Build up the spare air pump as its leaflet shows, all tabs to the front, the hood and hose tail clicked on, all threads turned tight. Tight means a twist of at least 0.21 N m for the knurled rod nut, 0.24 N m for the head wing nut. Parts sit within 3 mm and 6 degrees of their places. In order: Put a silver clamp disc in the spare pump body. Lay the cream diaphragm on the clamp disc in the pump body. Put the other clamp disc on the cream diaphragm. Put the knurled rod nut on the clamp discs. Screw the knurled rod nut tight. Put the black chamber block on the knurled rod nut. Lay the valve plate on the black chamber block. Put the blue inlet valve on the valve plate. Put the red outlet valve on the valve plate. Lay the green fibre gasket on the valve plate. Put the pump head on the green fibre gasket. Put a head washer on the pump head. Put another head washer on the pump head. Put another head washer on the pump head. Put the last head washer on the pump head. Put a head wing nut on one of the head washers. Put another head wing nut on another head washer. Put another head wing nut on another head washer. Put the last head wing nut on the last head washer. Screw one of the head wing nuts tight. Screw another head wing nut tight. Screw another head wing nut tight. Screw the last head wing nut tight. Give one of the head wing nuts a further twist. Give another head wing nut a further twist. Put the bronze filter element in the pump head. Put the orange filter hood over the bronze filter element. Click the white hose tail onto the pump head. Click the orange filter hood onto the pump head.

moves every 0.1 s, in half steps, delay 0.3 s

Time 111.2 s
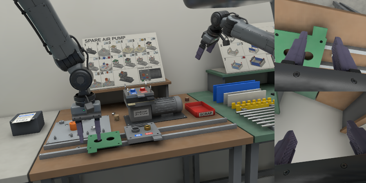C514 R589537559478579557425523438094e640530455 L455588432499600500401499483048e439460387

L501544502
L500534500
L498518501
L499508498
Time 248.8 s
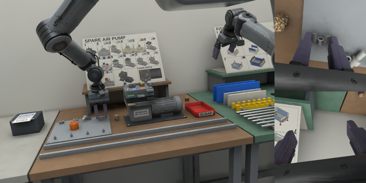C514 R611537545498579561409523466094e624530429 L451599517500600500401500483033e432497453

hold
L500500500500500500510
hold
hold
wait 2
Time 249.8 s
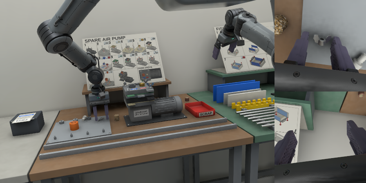C514 R611537545498579561409523466094e624530429 L451601517500600500401500483043e432498453

L499482498
L498468494506500500500
L498460491508502501500
L500462487508502501500
L501472492507502502500
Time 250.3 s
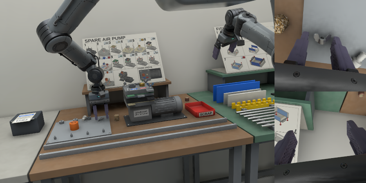C514 R611537545498579561409523466094e624530429 L451599517500600500401500483043e431497453

L500486494
hold
hold
L500516500503500500500
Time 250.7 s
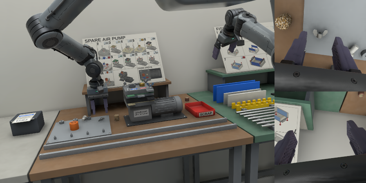C514 R611537545498579561409523466094e623530429 L450591515499600506401500485049e426493447

L501534502504498499500
L502544499504498499500
L501544502506498500500
L500534500
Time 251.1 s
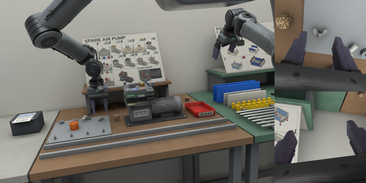C514 R611537545498579561409523466094e624530429 L450592515498600508401500485049e426493446

L500520500
hold
hold
hold
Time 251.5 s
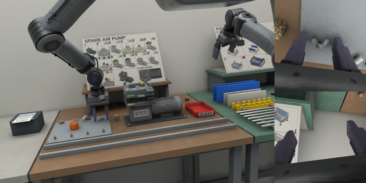C514 R611537545498579561409523466094e624530430 L451601514498599510401500483049e428496445

L500500500500500500478
hold
hold
hold
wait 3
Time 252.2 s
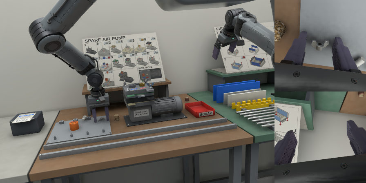C514 R611537545498579561409523466094e624530429 L451602514498599510401500483046e429497445

hold
L500500500500500500493
L500500500500500500504
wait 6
L500492500
L502480499500498497500
L507458496499494490500
L516438491497486481500
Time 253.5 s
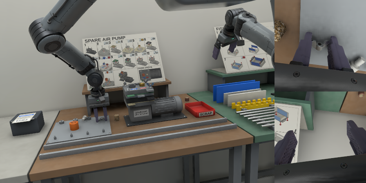C514 R611537545498579561409523466094e624530429 L451602515498599510401500483032e429497445

L528422487490474467500e474464488
L541414481485464452500
L550412478480460446500
L556416476475458443500
